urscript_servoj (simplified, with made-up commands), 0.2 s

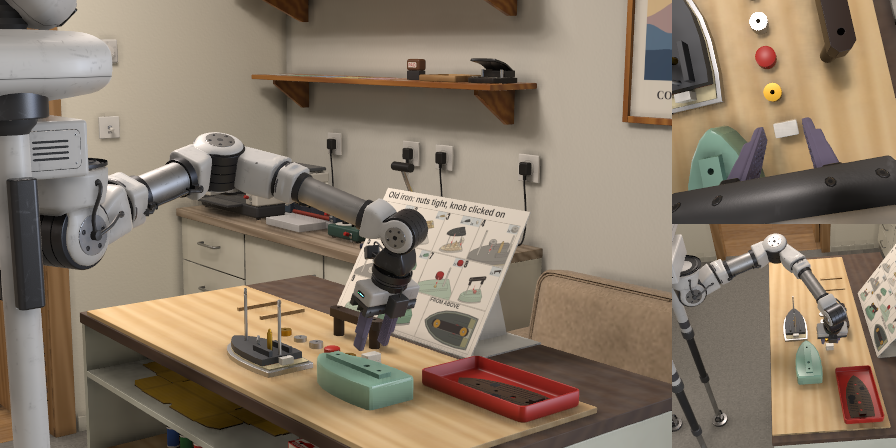R joints -25 103 108 92 86 92 26, 761 -90 61, -1 37 -93, 100 0 -1, 44. Torso joints 660. Base. Camera -355 -1483 580, 59 79 -17, 80 -60 0
servoj([-0.4359, 1.8015, 1.8853, 1.6064, 1.5037, 1.6002, 0.4509])
rq_move(153)
set_torso([0.660])
set_base([0.000, 0.000, 0.0000])

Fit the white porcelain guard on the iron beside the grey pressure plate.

servoj([-0.4367, 1.7964, 1.8908, 1.6094, 1.5140, 1.5912, 0.4499])
set_base([0.000, 0.000, -0.0002])
